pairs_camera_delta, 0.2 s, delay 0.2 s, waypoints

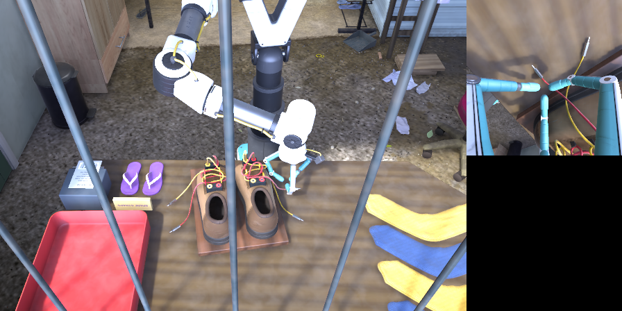R 167 100 1312, -4 70 72, -85 35 -39, 19, tips 0 -16 167, 14 8 167, -14 8 168. Base. Camera 1835, -2 -69 -72

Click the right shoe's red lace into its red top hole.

position x=-1 y=+20 z=+18 rotation rx=-1.0 ry=+0.3 rz=+6.6 grip=+1 thumb thumb_x=+0 thumb_y=+0 thumb_z=+0 index index_x=+0 index_y=+0 index_z=+0 middle middle_x=-1 middle_y=+0 middle_z=+0 | base forward=+0 left=+0 turn_left=+0.0
